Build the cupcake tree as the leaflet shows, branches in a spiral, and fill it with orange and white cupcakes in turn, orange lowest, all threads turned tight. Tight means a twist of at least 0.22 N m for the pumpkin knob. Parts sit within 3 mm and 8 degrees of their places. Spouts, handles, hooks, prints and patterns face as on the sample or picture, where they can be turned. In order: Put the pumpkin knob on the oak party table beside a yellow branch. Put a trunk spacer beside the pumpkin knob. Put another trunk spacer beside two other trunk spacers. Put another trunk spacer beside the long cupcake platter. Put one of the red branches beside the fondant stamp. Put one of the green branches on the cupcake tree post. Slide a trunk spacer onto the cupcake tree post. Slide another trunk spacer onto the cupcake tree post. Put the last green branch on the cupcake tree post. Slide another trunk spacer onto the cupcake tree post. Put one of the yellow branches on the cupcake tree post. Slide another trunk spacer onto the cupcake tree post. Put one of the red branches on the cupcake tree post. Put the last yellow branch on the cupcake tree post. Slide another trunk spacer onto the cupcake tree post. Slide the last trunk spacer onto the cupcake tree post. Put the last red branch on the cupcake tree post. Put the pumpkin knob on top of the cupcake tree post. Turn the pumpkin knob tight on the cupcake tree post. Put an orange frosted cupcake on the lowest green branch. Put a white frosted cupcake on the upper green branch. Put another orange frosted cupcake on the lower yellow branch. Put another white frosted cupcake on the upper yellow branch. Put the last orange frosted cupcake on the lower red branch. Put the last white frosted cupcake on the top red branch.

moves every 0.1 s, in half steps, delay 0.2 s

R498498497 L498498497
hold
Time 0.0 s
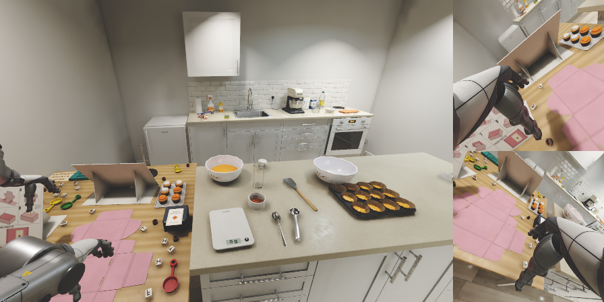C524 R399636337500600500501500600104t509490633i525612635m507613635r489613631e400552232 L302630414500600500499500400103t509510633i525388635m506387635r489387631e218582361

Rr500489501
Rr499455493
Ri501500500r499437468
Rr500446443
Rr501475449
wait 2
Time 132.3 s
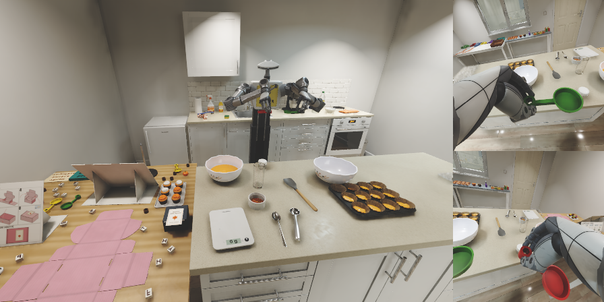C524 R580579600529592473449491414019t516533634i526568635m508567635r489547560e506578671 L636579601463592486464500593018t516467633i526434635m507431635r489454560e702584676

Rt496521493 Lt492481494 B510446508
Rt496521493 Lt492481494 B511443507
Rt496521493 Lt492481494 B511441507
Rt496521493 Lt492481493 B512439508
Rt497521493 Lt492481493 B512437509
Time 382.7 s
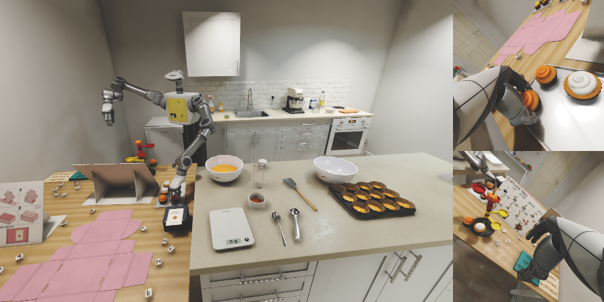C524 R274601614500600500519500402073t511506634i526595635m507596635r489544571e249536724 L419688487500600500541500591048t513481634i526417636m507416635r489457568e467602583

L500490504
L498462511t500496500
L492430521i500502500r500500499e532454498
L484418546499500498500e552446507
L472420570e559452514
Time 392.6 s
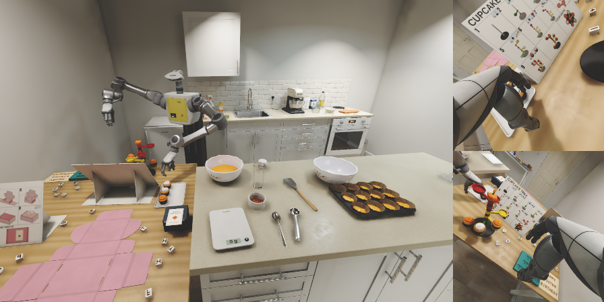C524 R274601614500600500519500402073t511506634i526595635m507596635r489544571e249536724 L395675545499600504548497588073t511494634i525404635m507405635r489457571e488594589

L503492434496520500500
L497506462496514500500
L499506487
L500500500
hold
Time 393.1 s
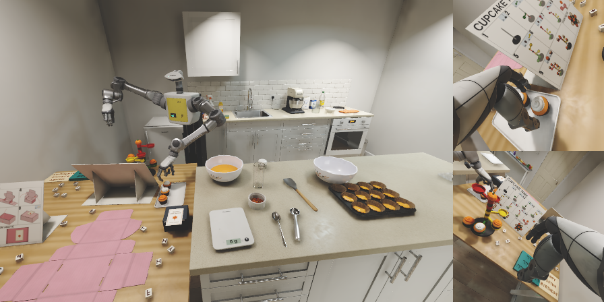C524 R274602614500600500519500402073t511506634i526595635m507596635r489544571e249536724 L397672525500600501563500577073t511494634i525404635m507405635r489457571e484587586

hold
hold
hold
L498500504
hold
hold
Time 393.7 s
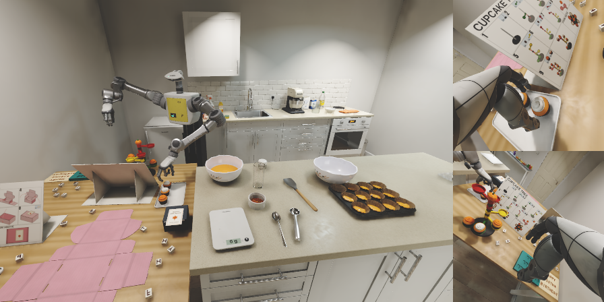C524 R274601614500600500519500402073t511506634i526595635m507596635r489544571e249536724 L397672525500600500563500578073t511494634i525404635m507405635r489457571e484587586

hold
L497514499t501497500i500504500m500504500
L492528495t500498500i500502500m500501500
L493534497t500495500i500503500m500502500r500500498
L496534498t500498500i500502500m500502500r500500501
L498534501t500498500m500502500r500500501
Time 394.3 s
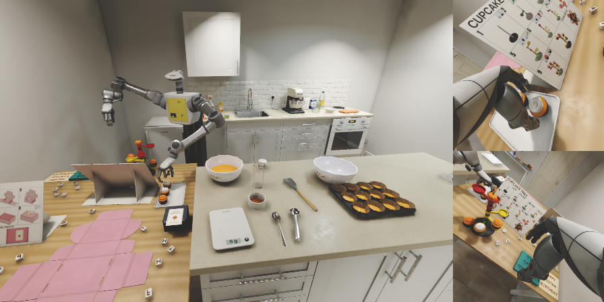C524 R274601614500600500519500402073t511506634i526595635m507596635r489544571e249536724 L396675525500600500563500578070t512493634i525406635m507406635r489457571e482590586

L501536502t500496500i500503500m500503500r500500499
L501534502t500499500i500501500m499500500r500499500
L500528500t500496500i500503500m500502500r500500499
L501516502t500501500i501500500m499500500r500500501
L501504502m500501500
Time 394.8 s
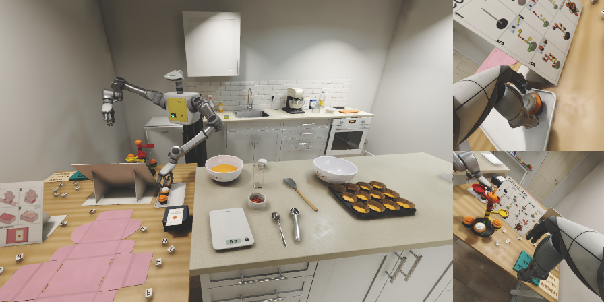C524 R274601614500600500519500402073t511506634i526595635m507596635r489544571e249536724 L395686524500600500563500578062t512488634i525410635m507409635r489457570e480598586

Li500499500
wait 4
L501496502
hold
hold
hold
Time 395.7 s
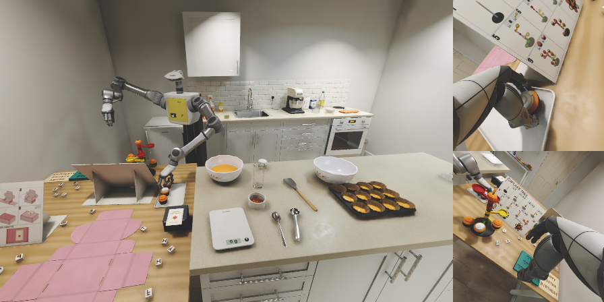C524 R274601614500600500519500402073t511506634i526595635m507596635r489544571e249536724 L395688524500600500563500578062t512489634i525410635m507410635r489457571e479599586

Lt501497500i500504500m500503500
Lt501493500i500507500m500507500
Lt502490500i500510500m500510500
Lt502489500i500511500m500511500
Lt500499500i500501500m500501500
Lt500497500r500500498
Lt500497499r500500497
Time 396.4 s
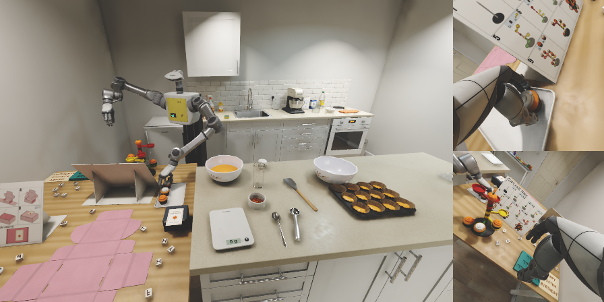C524 R274601614500600500519500402073t511506634i526595635m507596635r489544571e249536724 L395688524500600500563500578048t513482634i526419635m507418636r489457571e479599586

Lt500494499i500503500m500503499r500500497
Lt500496499m500504499r500500497
Lt500496500
Lt500496500r500499498
L502480503t500496500e500480496
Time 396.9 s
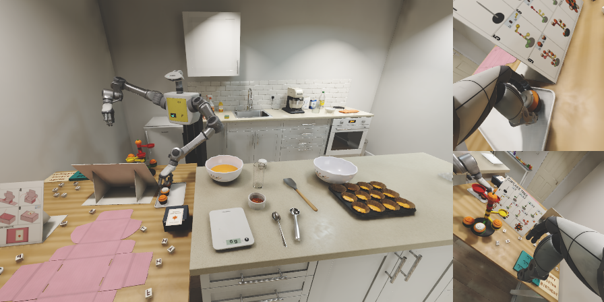C524 R274601614500600500519500402073t511506634i526595635m507596635r489544571e249536724 L395688524500600500563500578047t513481634i526419636m507418635r489456567e479599586

L503446505
L504418517500504500500
L508408538500512500500
L488410548500514500500
L453418545503512501500
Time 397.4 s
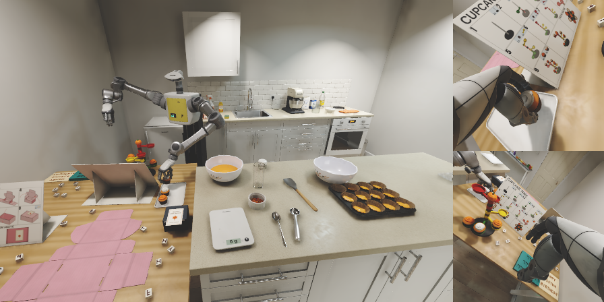C524 R274601614500600500519500402073t511506634i526595635m507596635r489544571e249536724 L395676526500600500565500576046t513481634i526419636m507418635r489455566e482591586

Re500500493 L426422533502510499500e461454480
L416424521502508499500e448456474
L414422515t500495500e439460475
L417418511500504500500e438462478
L417418511e434462478
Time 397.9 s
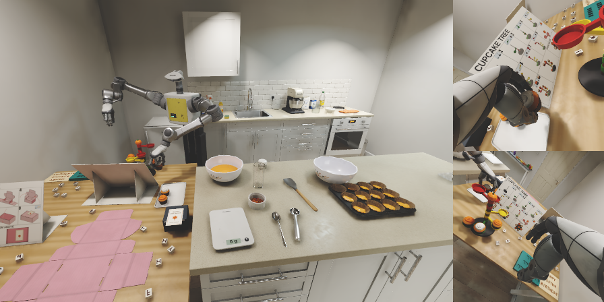C524 R274602614500600500519500402073t511506634i526595635m507596635r489544571e249536724 L382656535500600500572500570046t513481634i526419636m507418635r489455566e480578584

L417420511500502500500e430464480
L416428518500506500500e428464484
L413444532500510500500
L410460541500516500500
L408482549500526500500
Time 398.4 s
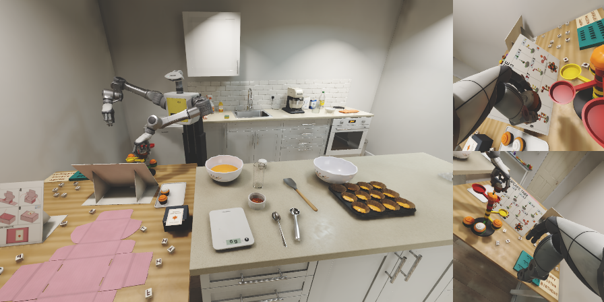C524 R274602614500600500519500402073t511506634i526595635m507596635r489544571e249536724 L359635539500600501574500567045t513480634i526419636m507418635r489455566e463567579

L408506552498532501500t500496499i500502499m500503500e421508491
L407522548498532501500e416512495
L424536537499526503500
L453550523499516503500t499496499
L480544510t499496499
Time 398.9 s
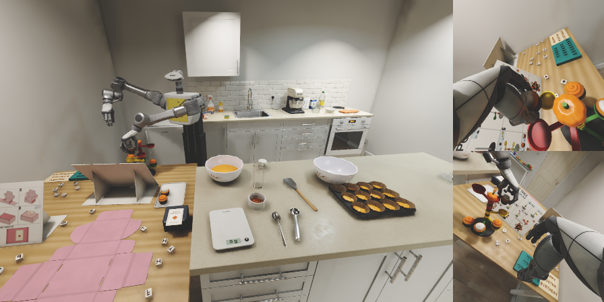C524 R273601614500600500519500402073t511506634i526595635m507596635r489544571e249536724 L333633551501600500588499547044t514480634i526420635m507419635r489455566e442566577

L498520504501502502500t499496499
Lt499496500
Lt499496500
Lt499496500
Lt499496499
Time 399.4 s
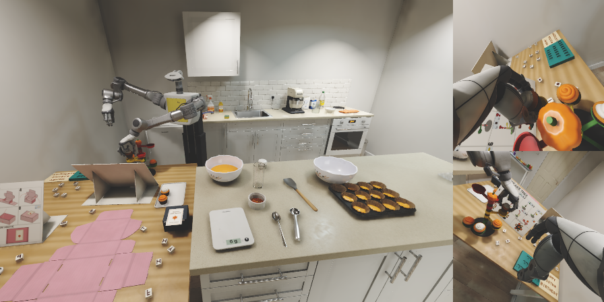C524 R274601614500600500519500402073t511506634i526595635m507596635r489544571e249536724 L326641555500600501591500540044t514480634i526420635m507419635r489455566e436572577

L503500501t499496499
L504500500t499496499
Lt499496500
Lt499496500
Lt499496500
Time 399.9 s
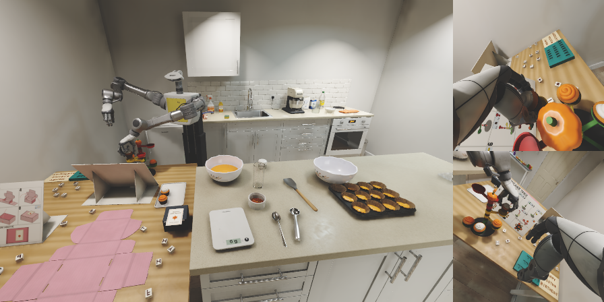C524 R273602614500600500519500402073t511506634i526595635m507596635r489544571e249536724 L326641554500600501591500540044t514480634i526420635m507419635r489455566e436572577

Lt499496499
L504498502t499496499
L505508504t499496499
L503518505t499496499
L503522505t499496499
L504520502t499496500
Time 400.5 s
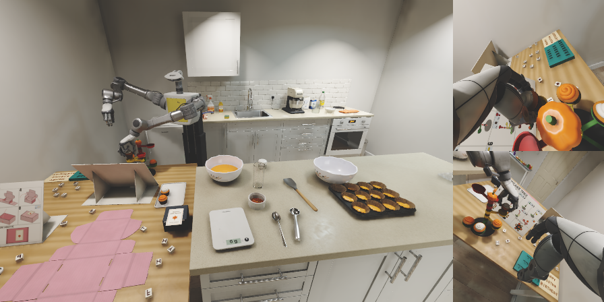C524 R273601614500600500519500402073t511506634i526595635m507596635r489544571e249536724 L326642554500600500591500540044t514480634i526420635m507419635r489455566e436572577

L503520501t499496500
L503520501t499496500
L504510502t499496499
Lt499496499
Lt499496499
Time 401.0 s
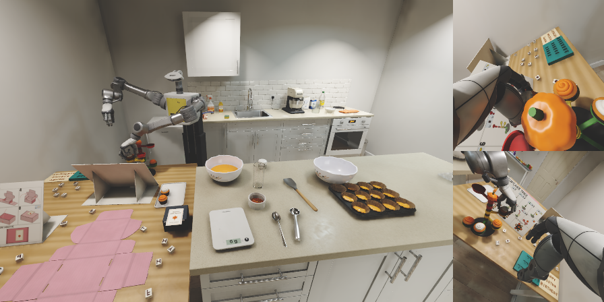C524 R273602614500600500519500402073t511506634i526595635m507596635r489544571e249536724 L326649555500600501591500541044t514480634i526420635m507419635r489455566e435577577

Lt499496500
Lt499497500m500502500
Lt500499500i500501500m500501500
Lt500500499i500499500m500499500
Lt500501500
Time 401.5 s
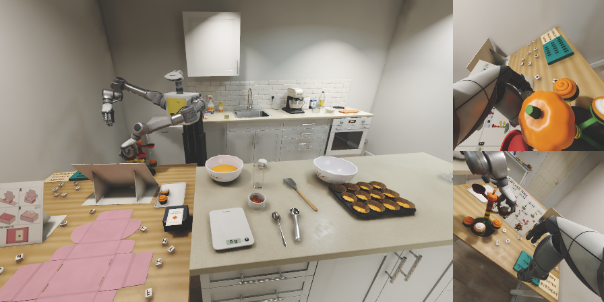C524 R273601614500600500519500402073t511506634i526595635m507596635r489544571e249536724 L326649555500600500591500540044t514480634i526420635m507419635r489455566e436577577

Lt500501500i500498500m500498500
Lt500501500
Lt500503500i500497500m500496500
Lt499506500i500493500m500492500r500500502
Lt499509500i500490501m500488500r500501503
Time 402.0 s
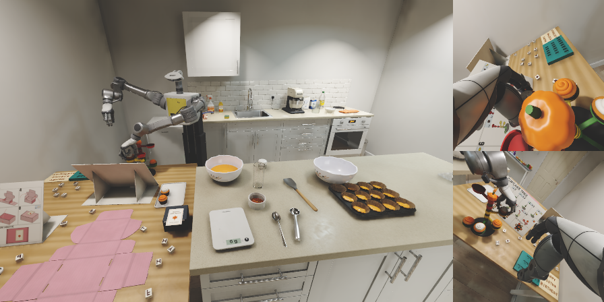C524 R273602614500600500519500402073t511506634i526595635m507596635r489544571e249536724 L326649555500600500591500540048t513482634i526418635m507417635r489455566e436577577

Lt498510500i500489501m500490500r500501504
Lt499507500i500493500r500501503
Lr500500502
hold
Lr500500501
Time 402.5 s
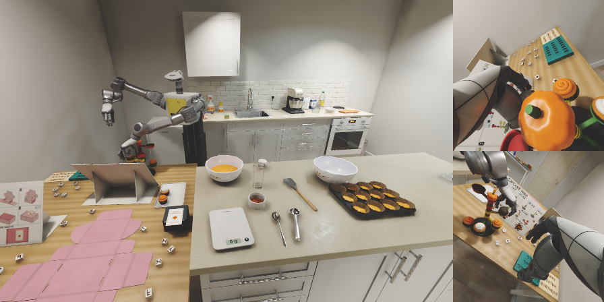C524 R273602614500600500519500402073t511506634i526595635m507596635r489544571e249536724 L326649555500600501591500541071t512493634i526406636m507405635r489457570e436577577

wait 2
L503492501
L504464500
L512434497e510452501
L539422487500498500500
L565432475500496500500
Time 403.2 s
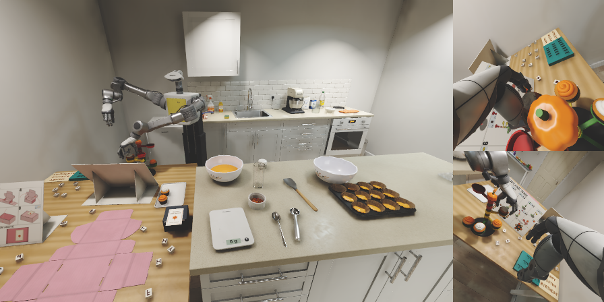C524 R273602614500600500519500402073t511506634i526595635m507596635r489544571e249536724 L326646555500600500591500540073t511494634i526405635m507404635r489457571e436575577

L589468464500494500500
L602502459501492502500
L608520457501490502500e577502510
L609520459501486502500
L609516466500482500500
